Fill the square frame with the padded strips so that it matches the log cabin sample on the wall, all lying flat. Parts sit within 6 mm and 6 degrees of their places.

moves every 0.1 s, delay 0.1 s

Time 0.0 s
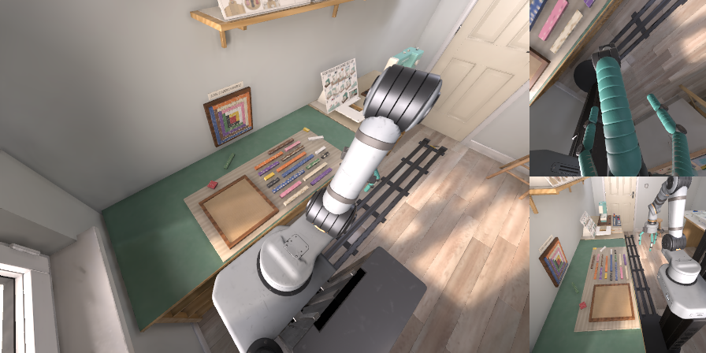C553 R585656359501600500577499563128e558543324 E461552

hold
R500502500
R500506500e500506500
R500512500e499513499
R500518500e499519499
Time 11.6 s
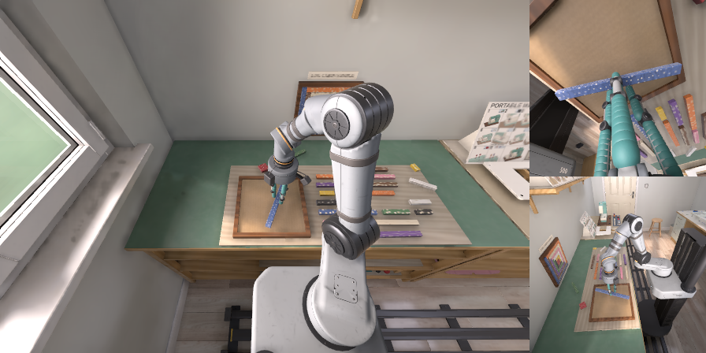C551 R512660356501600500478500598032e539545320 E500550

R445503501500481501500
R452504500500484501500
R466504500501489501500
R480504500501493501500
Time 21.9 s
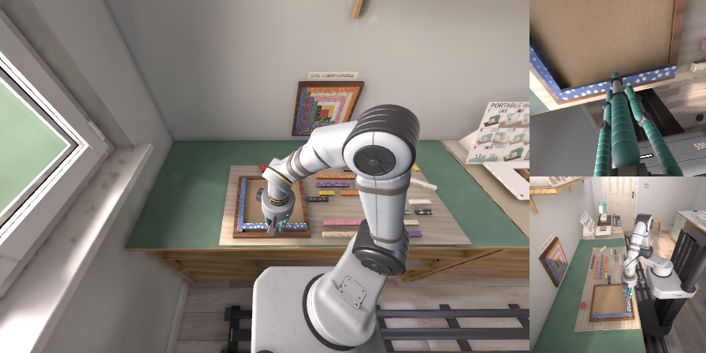C551 R510664326500600501586500550032e544546304 E500550

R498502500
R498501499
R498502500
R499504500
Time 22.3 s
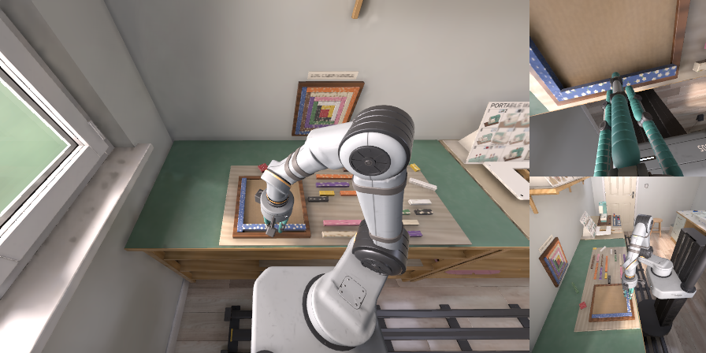C551 R509666326500600501587500550032e542547305 E500550

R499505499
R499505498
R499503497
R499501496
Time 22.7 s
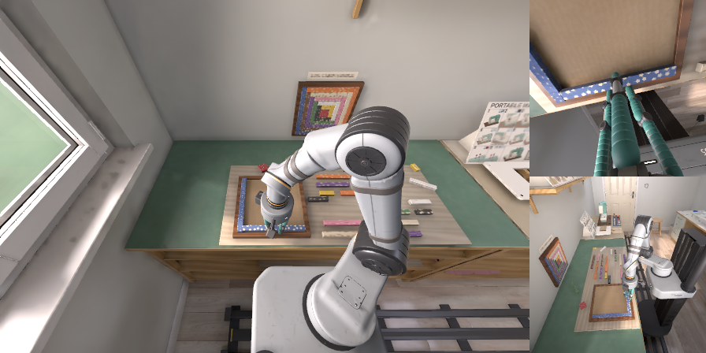C551 R509668325500600501587500550032e542547305 E500550

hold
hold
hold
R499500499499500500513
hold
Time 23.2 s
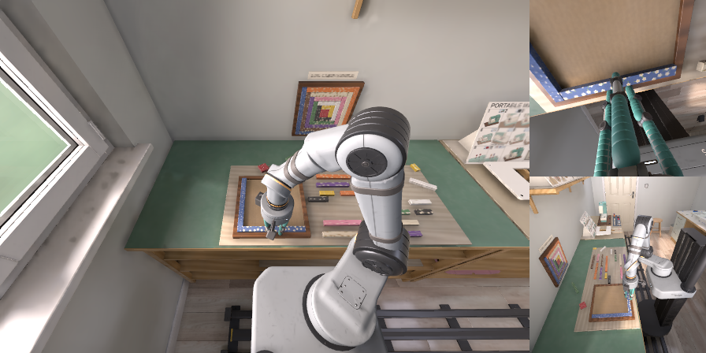C551 R509668324500600501587500550032e542547305 E500550

hold
hold
hold
hold
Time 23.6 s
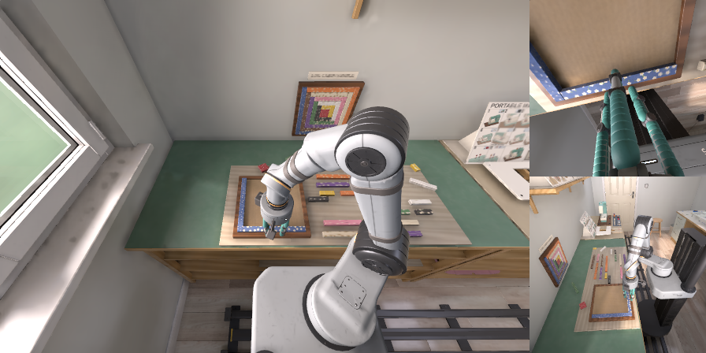C551 R509668324500600501586500550045e541547305 E500550

R501497500
R501490500
R503488502499500500503
R508491506
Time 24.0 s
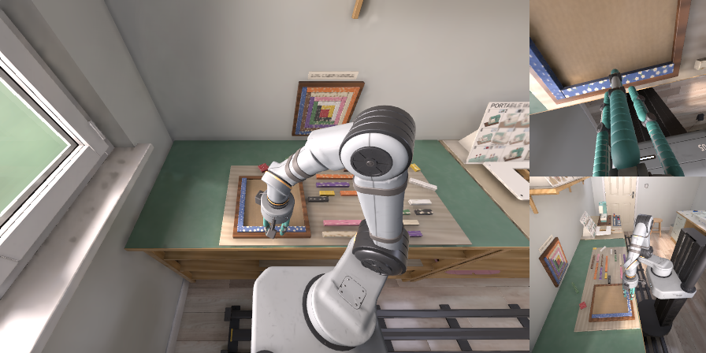C551 R509665324500600501587500550045e543547304 E500550

R519495514
R531497522
R541498529
R548498534
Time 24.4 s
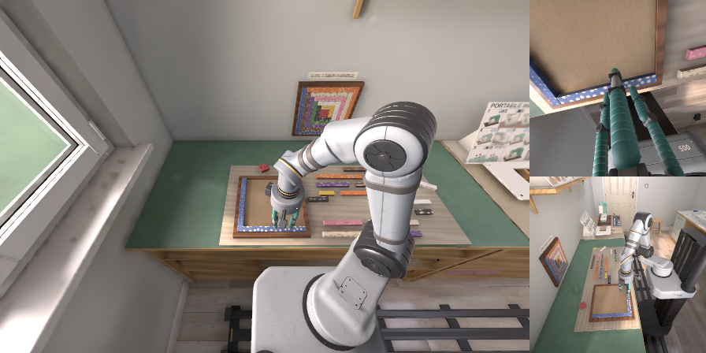C551 R519663332500600500586501550048e549545305 E500550

R550499536
R551500536
R551500537
R551500538
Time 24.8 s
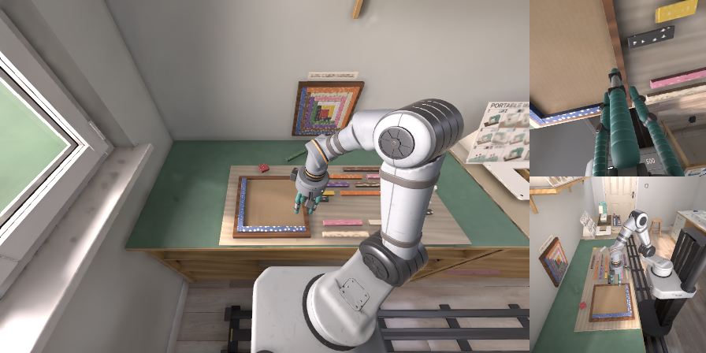C551 R541662347499600499587501550048e560546309 E500550

R552500538
R552500538
R551500538502500500500
R551501538
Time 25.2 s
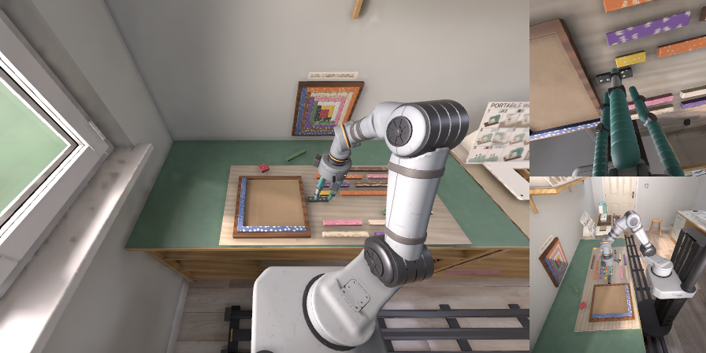C551 R564662363499600499587501550048e569550317 E500550

R552501538
R552500539
R552500539
R552500538
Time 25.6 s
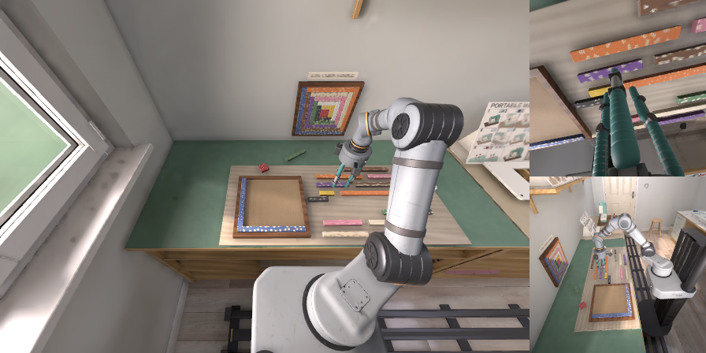C551 R587662379499600499587501550048e580556327 E500550

R551501538
R551503539
R549505538
R546506536
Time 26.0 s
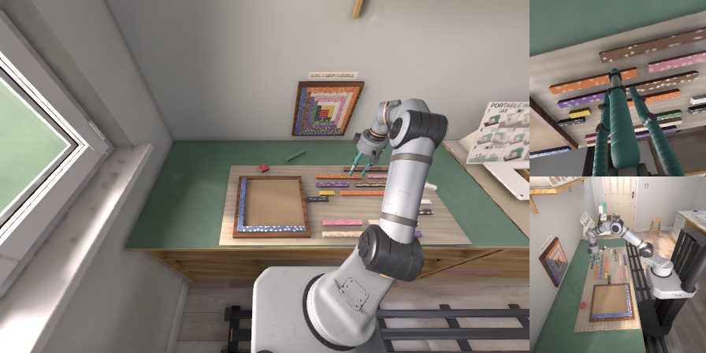C551 R609663394499600499587501550048e590568340 E500550

R536507528
R523508519
R512506512
hold
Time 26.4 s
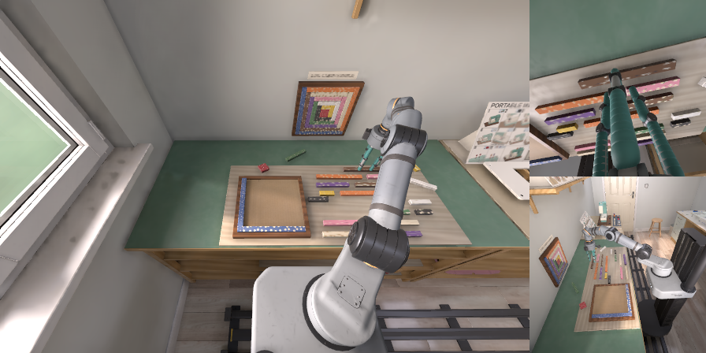C551 R623666404499600499587501550048e597586351 E500550

hold
R500500501
hold
R501504500
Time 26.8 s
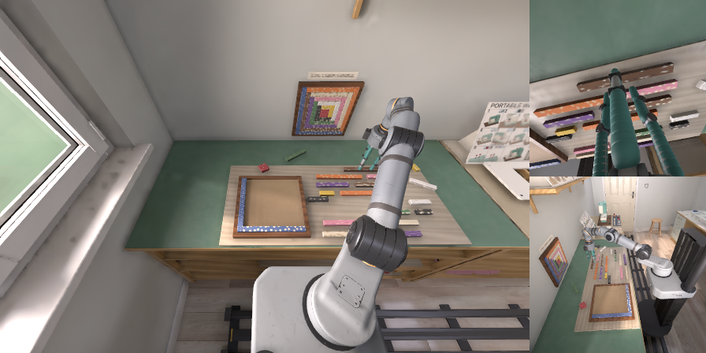C551 R623666405500600500587500550048e597588352 E500550

R502509498
R502511498
R501509499
R500506500500500500479
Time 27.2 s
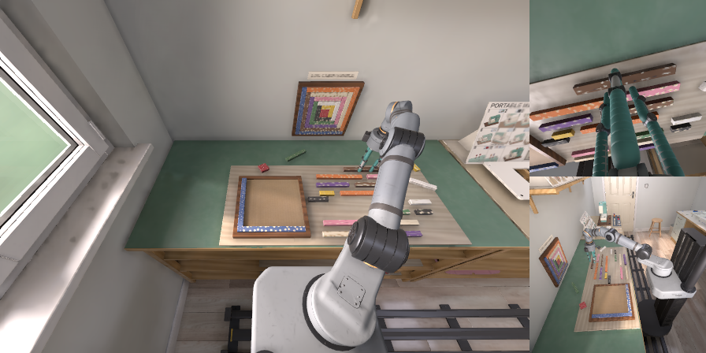C551 R624670404500600500587500550048e598589351 E500550

hold
hold
hold
hold
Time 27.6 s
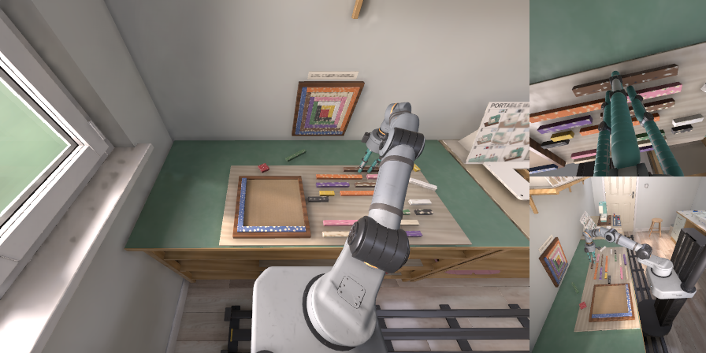C551 R624671404500600500587500550034e598589352 E500550

hold
hold
R500500500500500500491
R500495500
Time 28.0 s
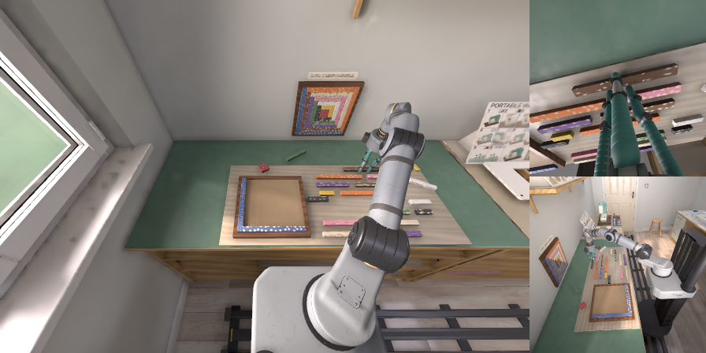C551 R624671404500600500587500550032e598589351 E500550

R500485500
R497479499500499500500
R490480496500497500500
R478484492500493500500
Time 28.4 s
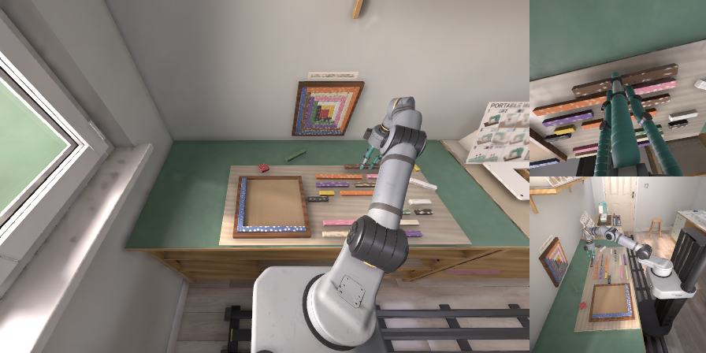C551 R623664404500600500586500551032e598587351 E500550

R465487486500488500500e485465481
R454491481500484500500e481466478
R447495478499482500500
R442498478499482501500
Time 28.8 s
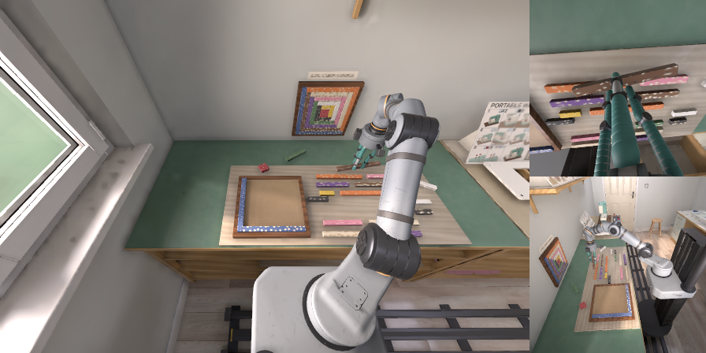C551 R607659398501600501575499567032e591573344 E500550

R442499478499482501500
R442500478499481501500
R443500478499482501500
R442500478499482501500
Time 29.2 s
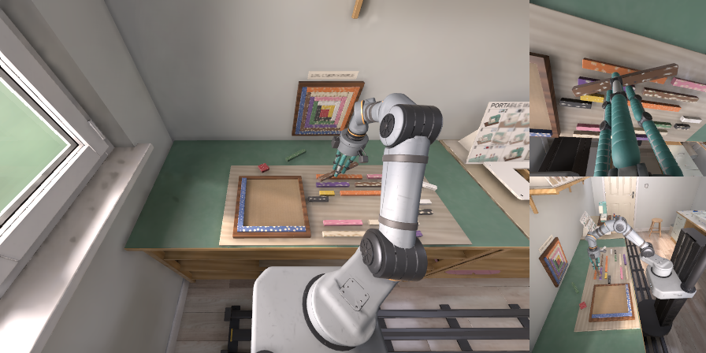C551 R581659389501600501553499585032e579561335 E500550

R442500479499481500500
R443500479499481500500
R443500479499482501500
R442500479499482501500
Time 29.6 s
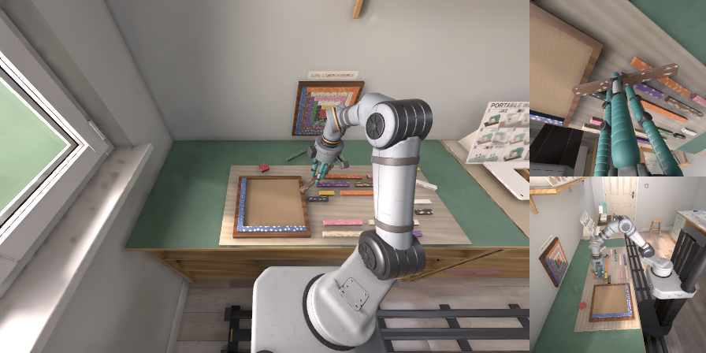C551 R556659380501600501527499596032e567555329 E500550

R443500478499482500500
R443500479500481500500
R443500479500481501500e473500493
R443499479499481501500e472502495
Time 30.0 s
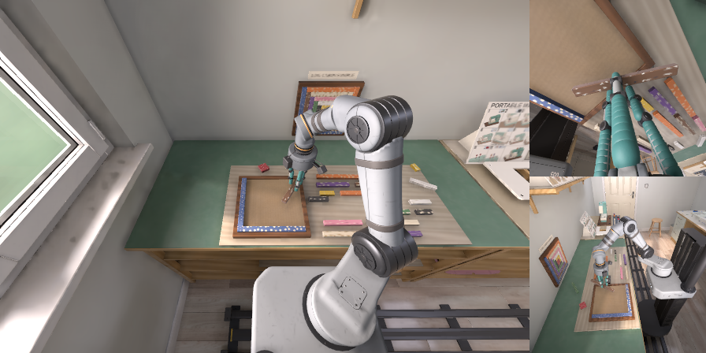C551 R531659371501600501499499600032e554553326 E500550

R443499479499482501500e470501496
R442501479500482501500e468501496
R442502479500482500500e467505496
R446502480500482500500e466505498
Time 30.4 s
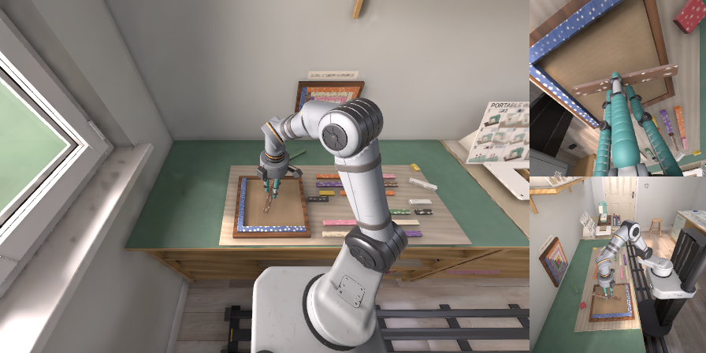C551 R506659362500600501472499596032e541553323 E500550

R450504482500483501500e468506499
R460505487500487501500
R474505491500492501500
R487503495500496501500
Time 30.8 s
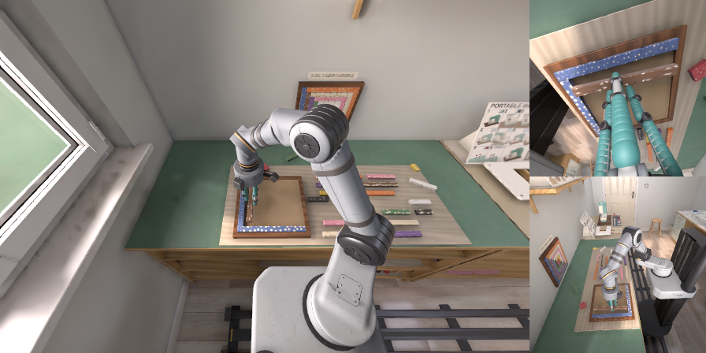C551 R487661355501600501453500588032e527556323 E500550

R495501498
hold
hold
hold
R502506501
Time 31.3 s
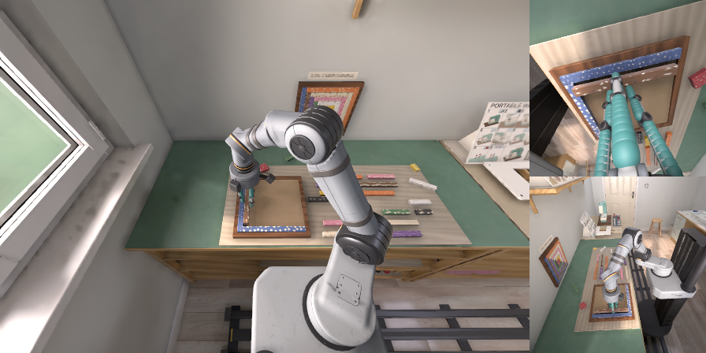C551 R484662354500600501450499586032e524557323 E500550

R503512502
R501513501
R499509499
R497505496
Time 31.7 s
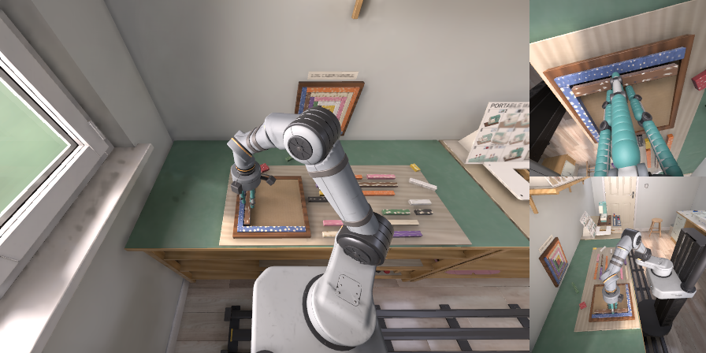C551 R484666354500600501450500586032e523559324 E500550

R496501495
hold
hold
R499500499
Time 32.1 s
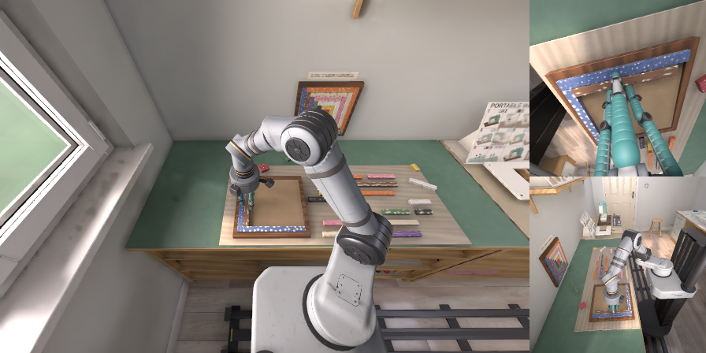C551 R483667353500600501450499586032e522559323 E500550

hold
R499500499500500500513
hold
hold
hold
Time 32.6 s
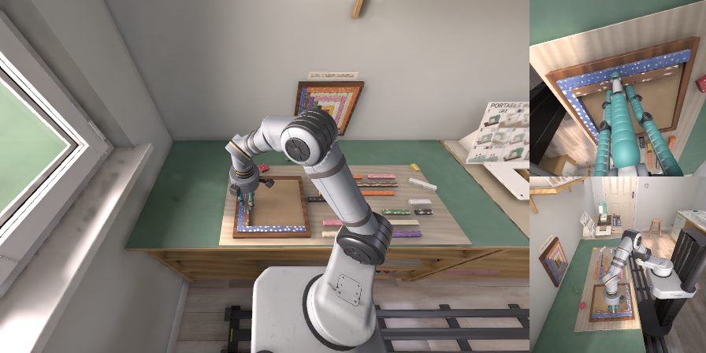C551 R483667353500600501450499586036e522559323 E500550

hold
hold
hold
R501494501
R502488501499501500503
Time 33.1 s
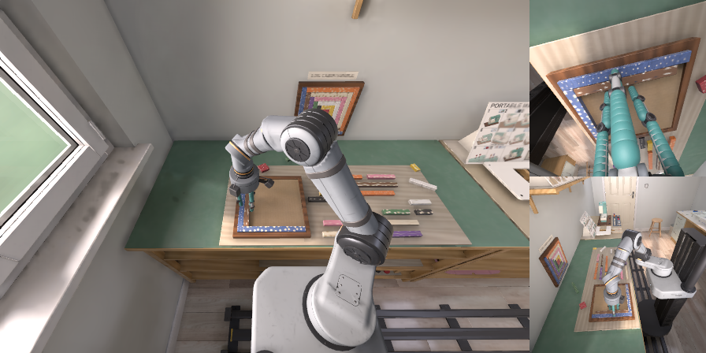C551 R483667353500600501450499586045e522559323 E500550

R507489502499503500500
R515495503500505500500
R530498506500510500500
R543498508500514500500
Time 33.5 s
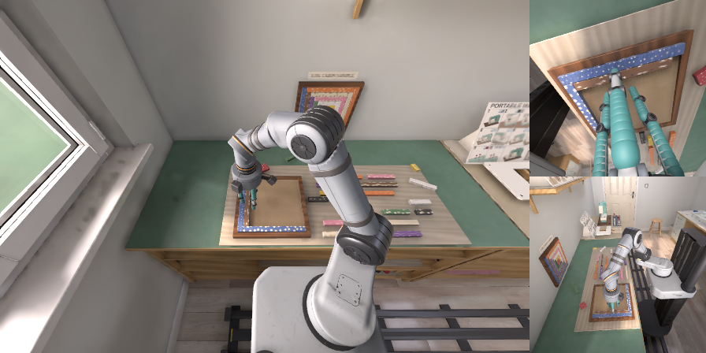C551 R486663354500600500453500588048e526557323 E500550

R554498510500517500500
R559499511500518500500
R561500511500518500500
R561500511499518499500
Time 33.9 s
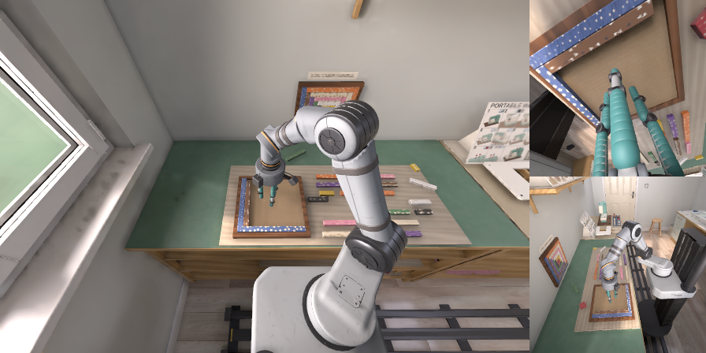C551 R505662357499600500472499596048e540553322 E500550

R561500511499519499500
R561500512500519499500e535502497
R561500512500518499500e534502497
R561500511500518500500
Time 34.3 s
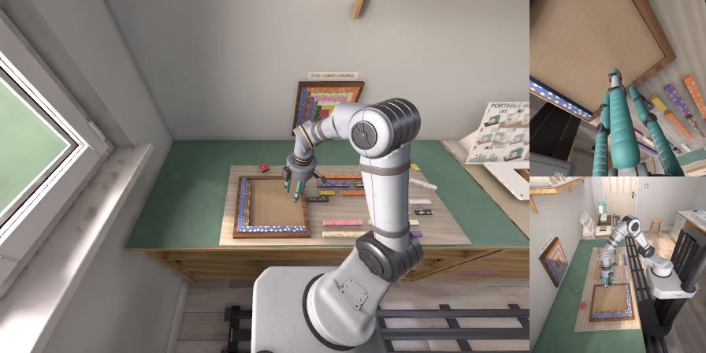C551 R535662363499600500503500600048e556552320 E500550

R560500512500519500500
R561500512500519499500
R562500512500518499500
R561501512500518499500
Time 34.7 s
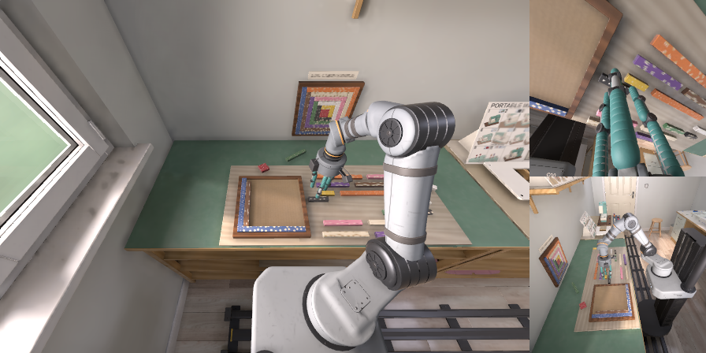C551 R562662368499600500531501595048e570553321 E500550

R561500513501518499500
R561500512501518499500
R561500512500518499500
R562501512500519499500
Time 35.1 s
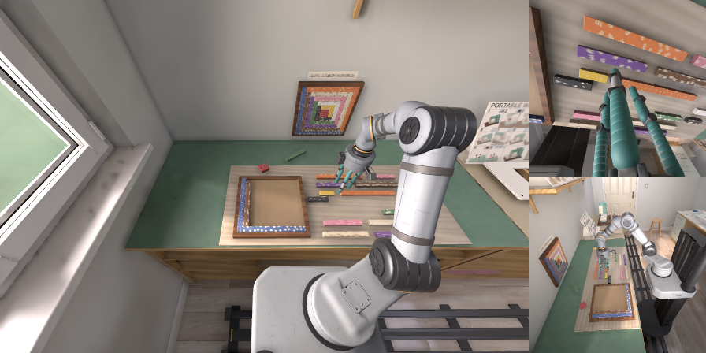C551 R588662372499600500555501583048e583556323 E500550

R561502513501519499500
R561503512501518499500
R556505511500517499500
R548506511500514499500
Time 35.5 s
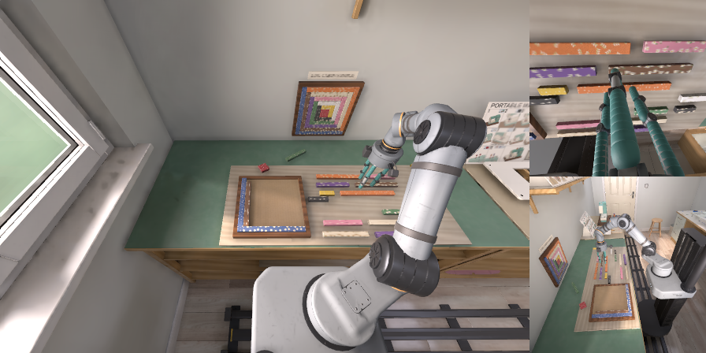C551 R615663377499600500576501564048e597563328 E500550

R535507508501510499500
R521507505501506499500
R509504503501503499500
hold
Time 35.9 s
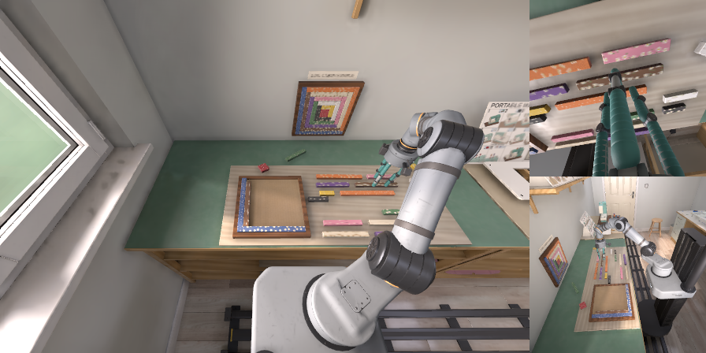C551 R631666380499600500586501551048e605571332 E500550

hold
R500499500500500499500
hold
hold
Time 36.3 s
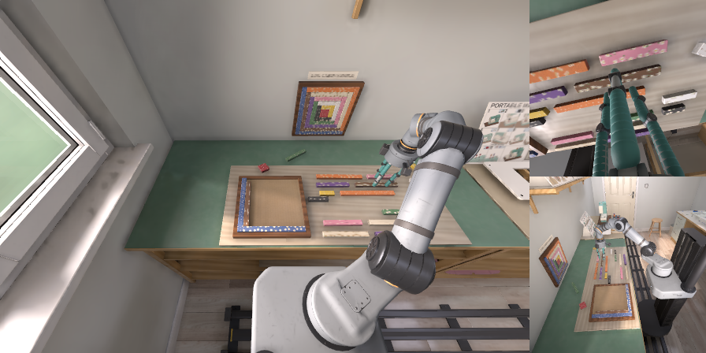C551 R632666381500600500587500550048e605571332 E500550

R500506499
R500512498
R500512499e503507499
R500508500500500500479
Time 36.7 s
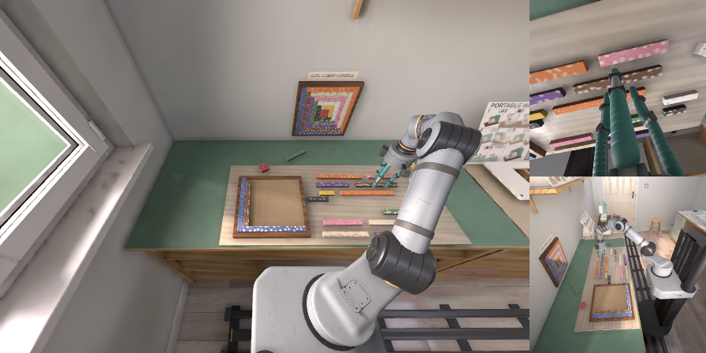C551 R632669380500600500587500550048e606571332 E500550

R500504500
hold
hold
hold
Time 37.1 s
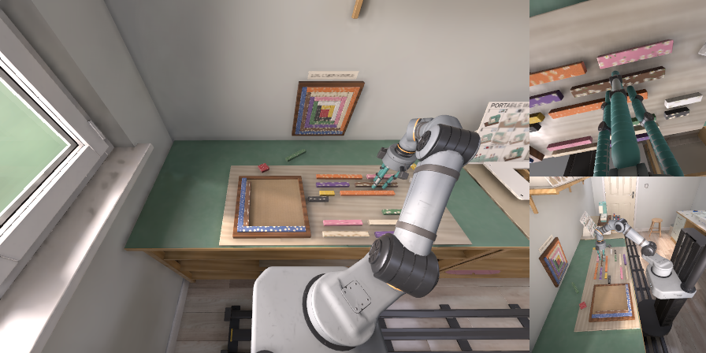C551 R632671380500600500587500550034e606573332 E500550

hold
hold
R500500500500500500492
R500498500
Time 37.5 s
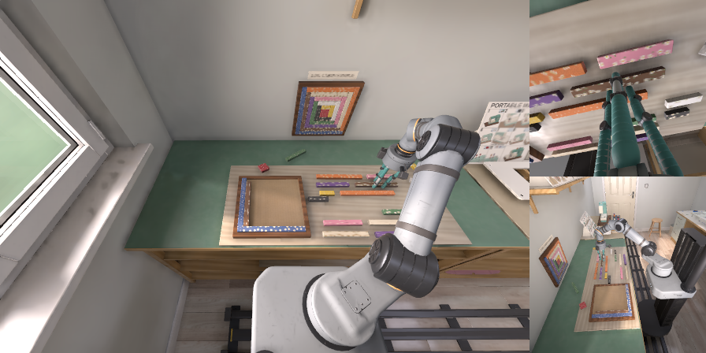C551 R632671380500600500587500550032e606573332 E500550

R500490500
R499481500
R494479498
R486482494
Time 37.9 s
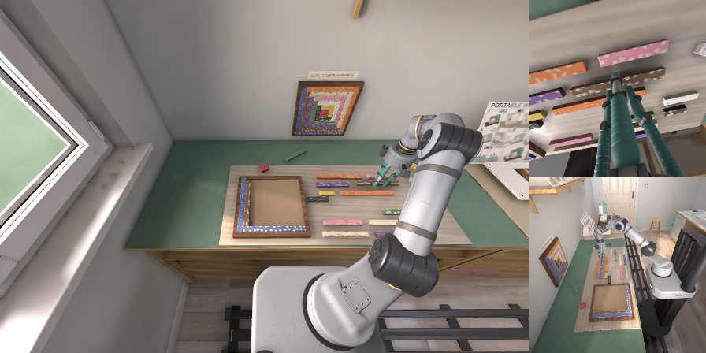C551 R632667380500600500587500550032e605571331 E500550

R473486489
R461489484
R452493480
R447496477
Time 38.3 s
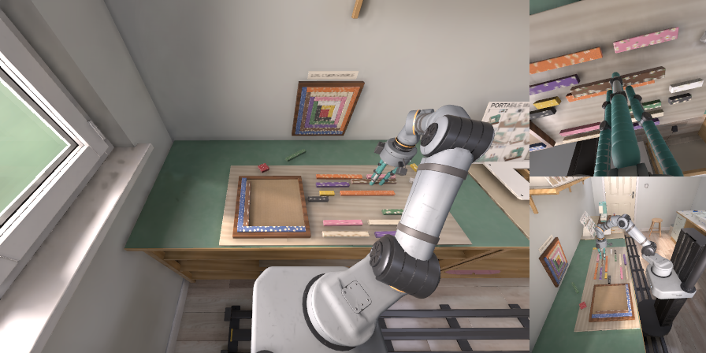C551 R621660376501600501586499550032e599562326 E500550

R445499476
R444500477
R445500477
R444500477
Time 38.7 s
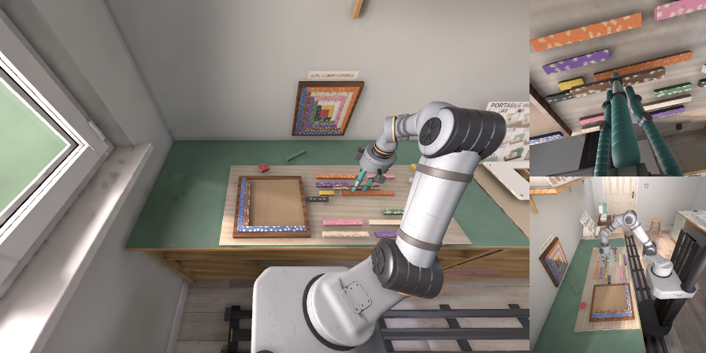C551 R598659367501600501586499550032e587552317 E500550

R444500477
R445500478e478493486
R445500478
R446500477499500501500
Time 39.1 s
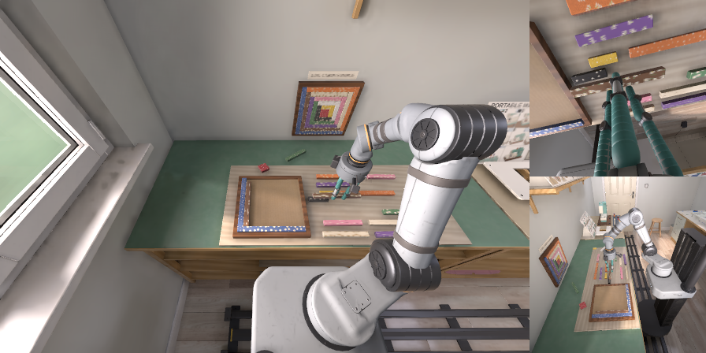C551 R573659357501600501586499550032e576547310 E500550

R445500478
R445500479
R445500478
R446500478
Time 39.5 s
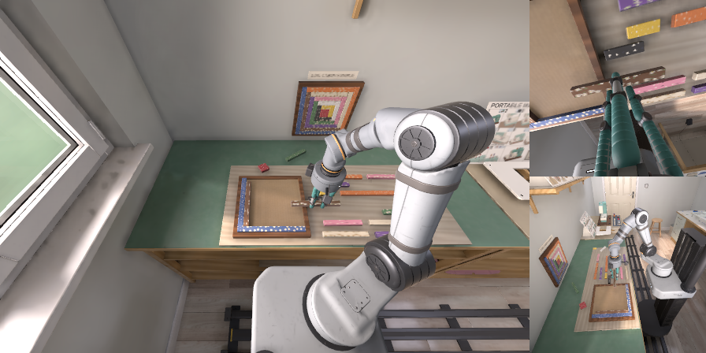C551 R549659347501600501586499550032e565545306 E500550

R445501478
R446502479499500500500
R449504480
R456505483
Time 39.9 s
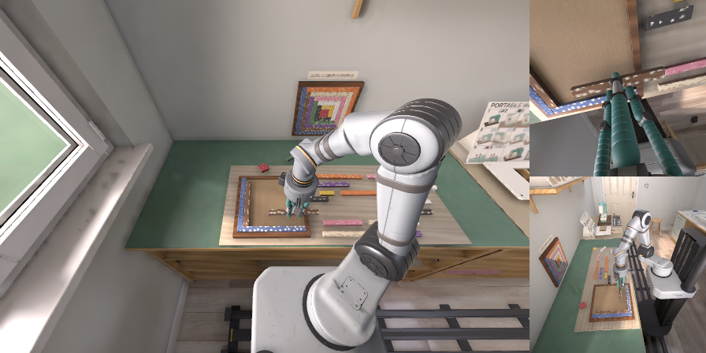C551 R525660338501600501587499550032e554544306 E500550

R468505488
R480504493
R491502497
hold
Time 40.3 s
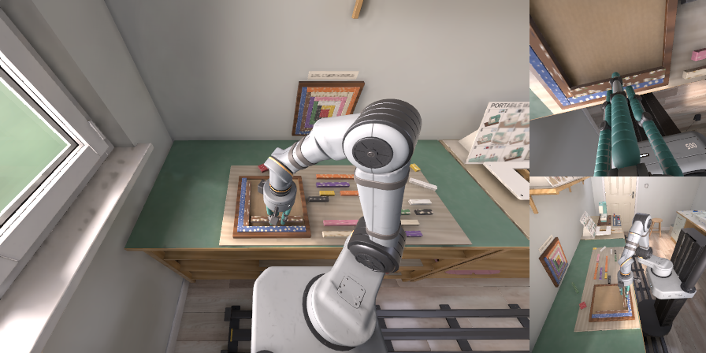C551 R511662332501600501587499550032e545546307 E500550

R500500500
hold
R500501500
R501506499
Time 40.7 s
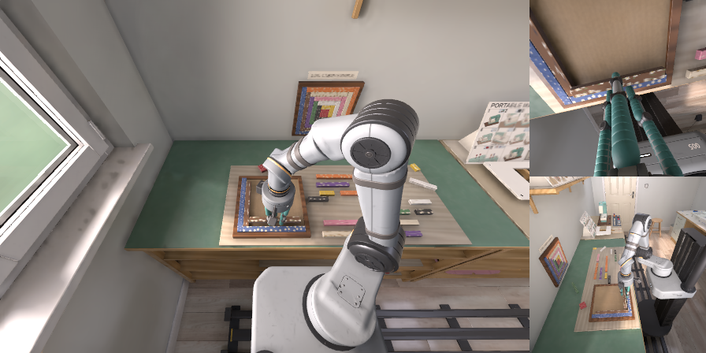C551 R510662332500600501586500550032e544546307 E500550

R501511498
R500511498e496506501
R498508498
R497504497
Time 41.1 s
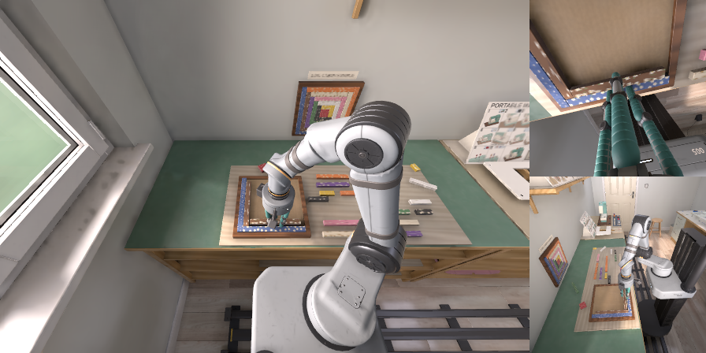C551 R510666331500600501587499550032e543547308 E500550

R496502496
R497501497
hold
hold
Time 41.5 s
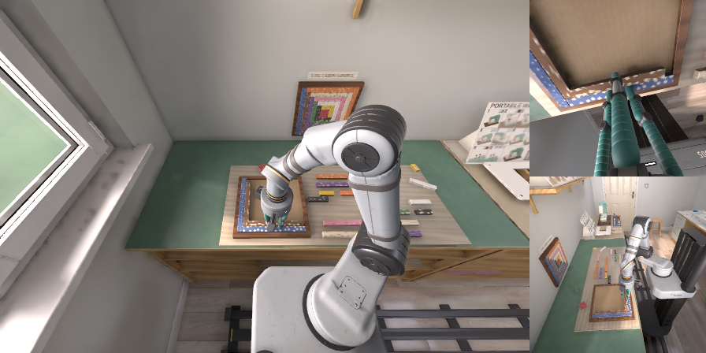C551 R509667330500600501586500550032e541548308 E500550

R499501499500500500513
hold
hold
R500501500
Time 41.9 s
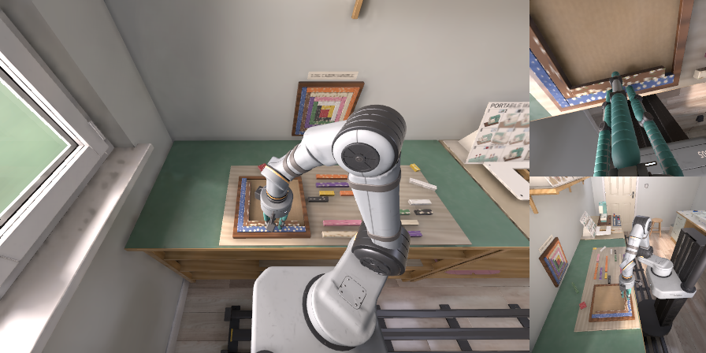C551 R509667330500600501586500550038e541548308 E500550

hold
hold
R500497500
R501491500
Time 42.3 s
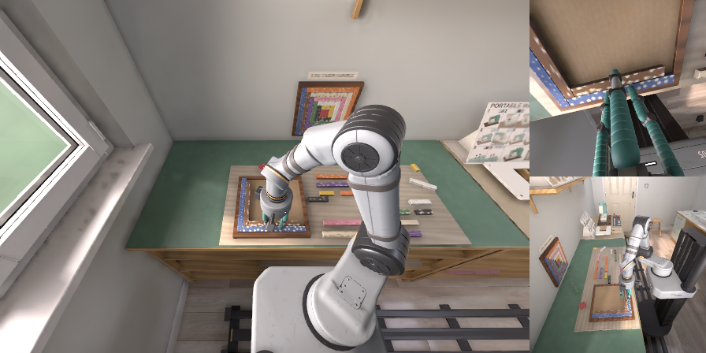C551 R509667330500600501586500550045e541548308 E500550

R504489500499500500503
R510492499
R522496499
R537497498
